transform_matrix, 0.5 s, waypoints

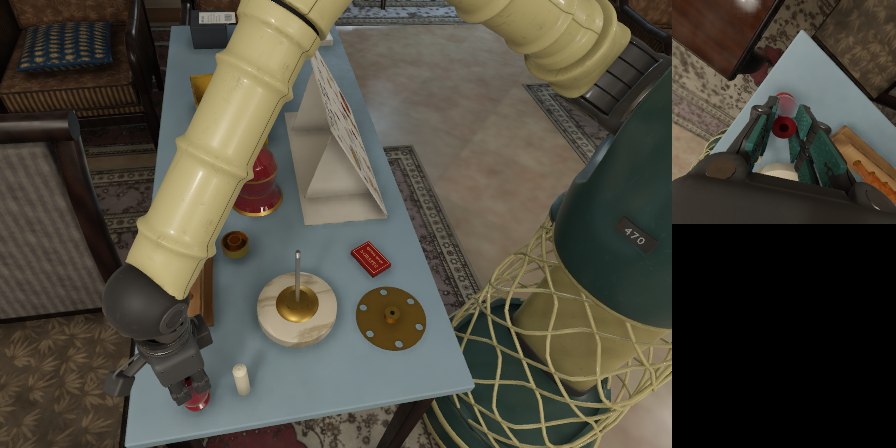R 863 -209 93, 0 0 -100, 2 -100 0, 25. Base. Camera 850 91 747, -40 -52 -76, -84 53 7
matrix: 1.000 0.019 -0.001 0.863 0.019 -1.000 -0.005 -0.209 -0.001 0.005 -1.000 0.093; gripper: 0.025
base: 0.000 0.000 0.000

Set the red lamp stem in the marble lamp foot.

matrix: 1.000 0.019 0.001 0.824 0.019 -1.000 -0.005 -0.234 0.000 0.005 -1.000 0.184; gripper: 0.000
